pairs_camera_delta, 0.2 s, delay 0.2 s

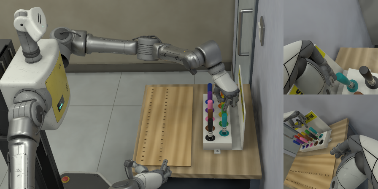R 22 234 1452, -14 -33 93, 97 15 20, 104, tips 9 -10 133, 25 112 135, 6 113 135, -11 113 131. L 324 53 1647, 9 77 63, -62 -45 64, 0, tips 22 -47 87, 19 -52 135, 6 -47 81, -11 -44 72. Base. Camera 1269, -10 -77 -63

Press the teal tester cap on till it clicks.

R: position x=+0 y=-1 z=+1 rotation rx=-0.1 ry=+0.0 rz=+0.0 thumb thumb_x=+0 thumb_y=+0 thumb_z=+0 index index_x=+0 index_y=+0 index_z=+0 middle middle_x=+0 middle_y=+0 middle_z=+0 ring ring_x=+0 ring_y=+0 ring_z=+0 | L: position x=+2 y=+24 z=+8 rotation rx=-0.2 ry=+0.1 rz=-0.2 thumb thumb_x=+0 thumb_y=+0 thumb_z=+0 index index_x=+0 index_y=+1 index_z=+0 middle middle_x=+0 middle_y=+0 middle_z=+0 ring ring_x=+0 ring_y=+0 ring_z=+1 | base forward=+0 left=+0 turn_left=+0.0
